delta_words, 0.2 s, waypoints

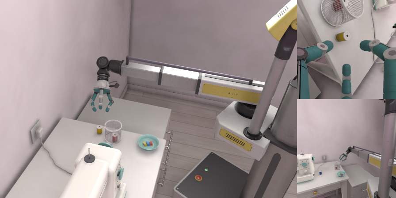R -162 1031 1283, 3 60 -80, -85 -41 -34, 55, tips 0 -35 147, 31 18 147, -30 18 147. Camera 1893, 5 59 80, 100 -8 0

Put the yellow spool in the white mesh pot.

R down 14 near 24 tipaway 5 close 1t500501500i499499500m500500500
